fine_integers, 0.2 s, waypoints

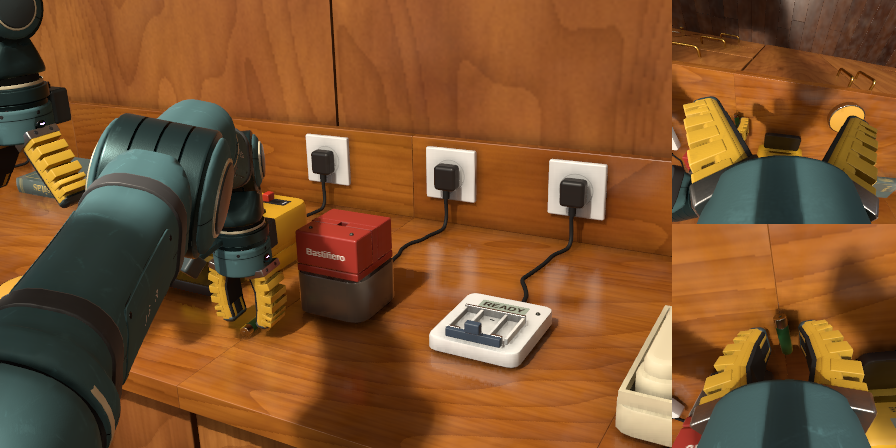R 678 143 27, 5 0 -100, -6 100 0, 32. L 487 263 223, 0 0 -100, 0 100 0, 87. Camera -52 -467 490, 78 51 -35, 53 -85 -6
67775,14254,2680,-922,30875,50,3165,48708,26313,22346,-1,-31413,1,8696

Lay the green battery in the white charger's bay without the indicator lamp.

67803,14269,1435,-902,30853,66,3000,48671,26307,22374,0,-31416,-1,8702
